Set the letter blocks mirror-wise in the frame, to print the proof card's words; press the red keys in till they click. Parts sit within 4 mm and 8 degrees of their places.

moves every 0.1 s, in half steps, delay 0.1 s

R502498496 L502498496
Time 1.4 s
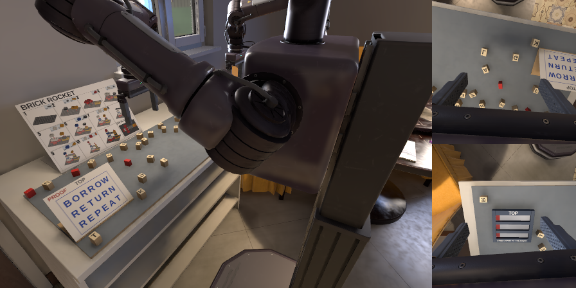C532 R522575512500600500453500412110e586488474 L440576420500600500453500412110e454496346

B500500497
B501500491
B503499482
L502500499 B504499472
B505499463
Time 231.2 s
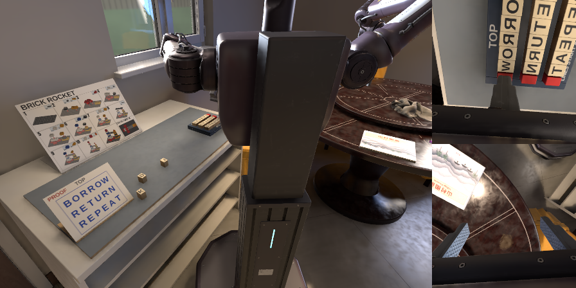C532 R651575494500600500400500497110e651488420 L506628530499600499417500555000e460533479

hold
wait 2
L499510499501500499500
L500522500
L499524499
L499522499
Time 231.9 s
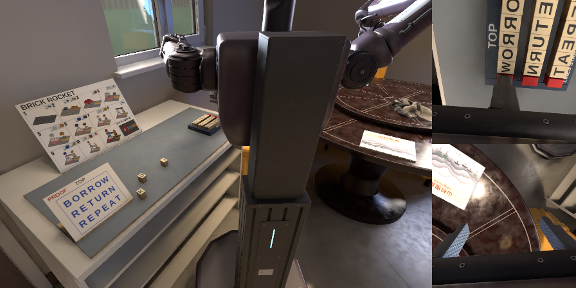C532 R652575494500600500400500497110e651488420 L506630531500600500417500555000e460534479

L499528499
L497534497
L497536497
hold
hold
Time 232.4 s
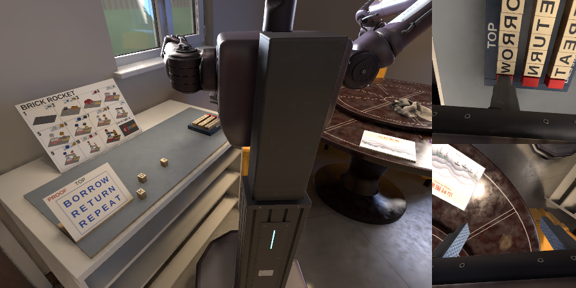C532 R652575493500600500400500497110e651488421 L506631531500600500416500555000e461535479

hold
L497514497
L496494499
L483484509
L468480518
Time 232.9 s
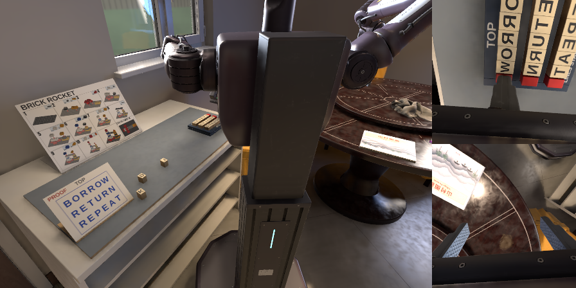C532 R652576495500600499400500497110e651488420 L504630532500600499417500555000e460534479

L459488518
L462500518501500499500
L476510513
L492516503e510506501
L499520499e511506506
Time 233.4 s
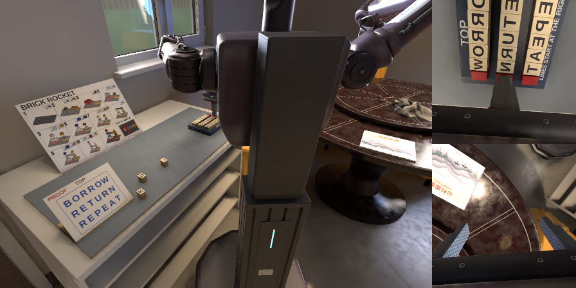C532 R651575494500600500400500497110e651488420 L497630536500600500417500555000e458534478

L500520497
L500528497
L500534497
L500536497
hold
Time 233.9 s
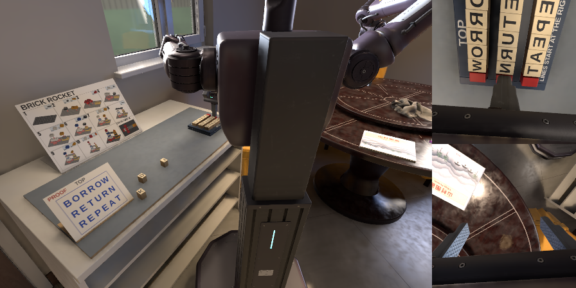C532 R652575493500600500400500497110e651488421 L497631536500600501417500555000e460535479

hold
hold
L500514497
L496494499
L483484509
L469480517
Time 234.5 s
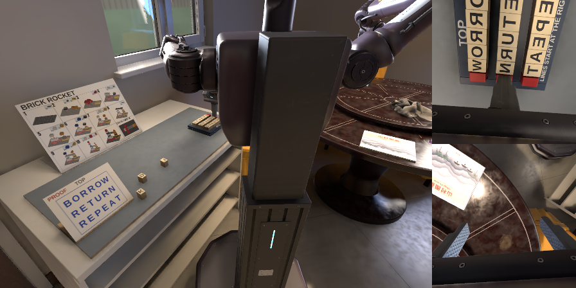C532 R652576495500600500400500497110e651488421 L497630537500600499417500555000e459534479

L462488518
L462500518
L476510513
L493516504
L499520499
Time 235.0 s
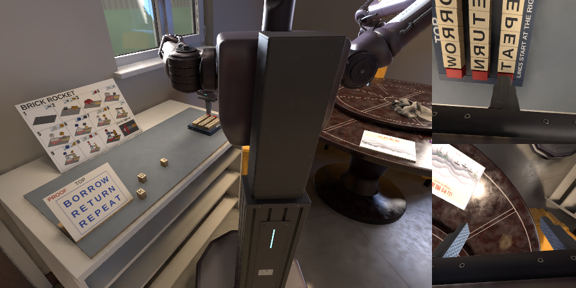C532 R651575494500600500400500497110e651488420 L489630542500600500417500555000e459535479

L499522496
L499528496
L499534496
L499536496
hold
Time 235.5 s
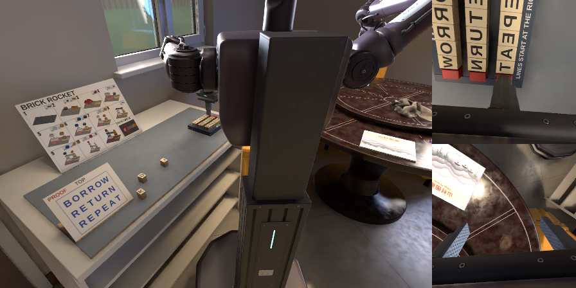C532 R652575493500600500400500497110e651488420 L489630542500600501416500555000e460536479

hold
hold
L499518496
L499498496
L499468493e487476496
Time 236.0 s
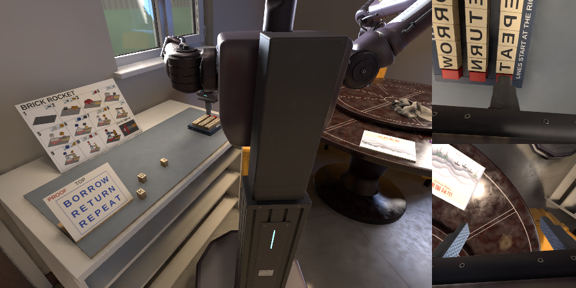C532 R652575494500600500400500497110e651488421 L489630542500600500417500555000e461536479

L499434484501500499540e477454492
L496416459501500499540e455448480
L491418435500502500540e445442470
L489422418500500500540e442428459
L487424414500500500540e446424452
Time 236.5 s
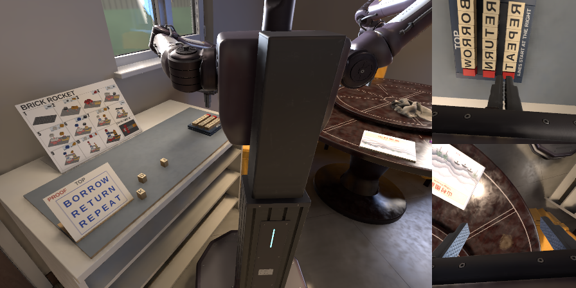C532 R652575494500600500400500497110e651488420 L488615535500600500417500556010e450524474

L489440429497500500540e463442460
L493456453497500500540e480466475
L496478476497500500540
L499494493500500500540
L499498499500500500528
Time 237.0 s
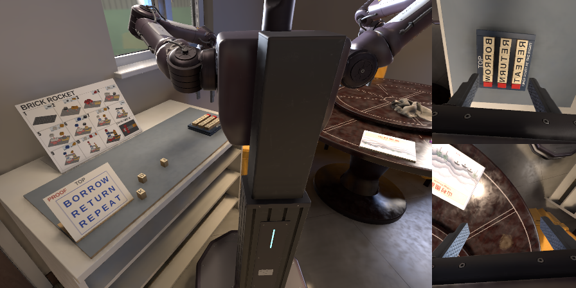C532 R652575494500600500400500497110e651488420 L486601519500600500417500556089e440511464

hold
hold
hold
L499500499
hold
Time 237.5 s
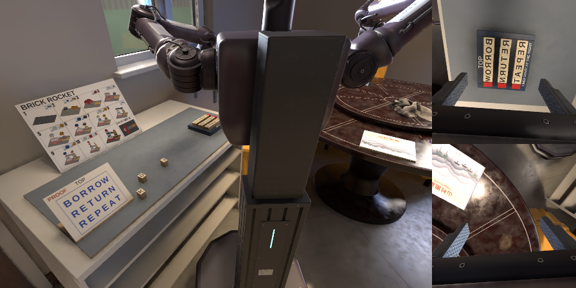C532 R652575494500600500400500497110e651488420 L486600519500600500417500556110e440510464

hold
hold
hold
hold
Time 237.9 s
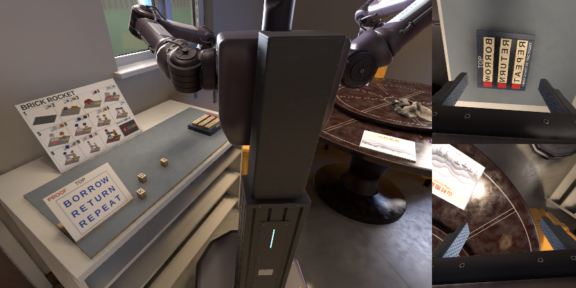C532 R652575494500600500400500497110e651488420 L486601520500600500417500556110e440511464

hold
hold
hold
hold
hold
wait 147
done
